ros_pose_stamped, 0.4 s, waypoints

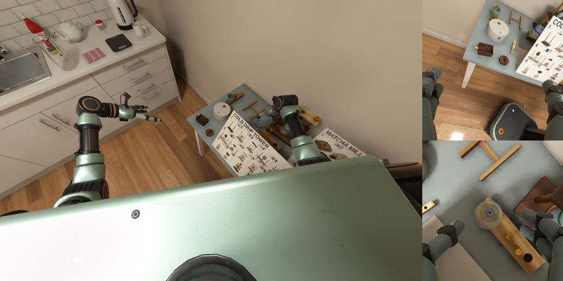R 549 -422 175, 32 -6 -95, -16 -99 1, 74, tips 0 -46 145, 12 45 147, -12 44 146. L 575 217 314, 26 -70 -67, -75 -58 31, 126, tips 0 75 145, 12 -74 147, -12 -74 147. Base. Camera 115 -10 890, 42 -7 -90, -16 -99 0
right_pose: {position: {x: 0.5487, y: -0.4218, z: 0.1747}, orientation: {x: 0.983, y: -0.077, z: 0.164, w: 0.017}}
right_gripper: {position: 0.0737}
right_thumb: {thumb_x: 0.0000, thumb_y: -0.0461, thumb_z: 0.1454}
right_index: {index_x: 0.0115, index_y: 0.0449, index_z: 0.1466}
right_middle: {middle_x: -0.0115, middle_y: 0.0444, middle_z: 0.1465}
left_pose: {position: {x: 0.5746, y: 0.2169, z: 0.3140}, orientation: {x: 0.844, y: -0.349, z: 0.278, w: 0.298}}
left_gripper: {position: 0.1261}
left_thumb: {thumb_x: 0.0000, thumb_y: 0.0751, thumb_z: 0.1454}
left_index: {index_x: 0.0115, index_y: -0.0741, index_z: 0.1465}
left_middle: {middle_x: -0.0115, middle_y: -0.0741, middle_z: 0.1465}
base: {forward: 0.0000, left: 0.0000, turn_left: 0.000}

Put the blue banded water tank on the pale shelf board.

right_pose: {position: {x: 0.5553, y: -0.4158, z: 0.1325}, orientation: {x: 0.981, y: -0.087, z: 0.173, w: 0.015}}
right_gripper: {position: 0.0736}
right_thumb: {thumb_x: 0.0000, thumb_y: -0.0458, thumb_z: 0.1454}
right_index: {index_x: 0.0115, index_y: 0.0452, index_z: 0.1466}
right_middle: {middle_x: -0.0115, middle_y: 0.0447, middle_z: 0.1465}
left_pose: {position: {x: 0.5742, y: 0.2169, z: 0.3142}, orientation: {x: 0.844, y: -0.349, z: 0.277, w: 0.298}}
base: {forward: -0.0001, left: 0.0000, turn_left: 0.000}
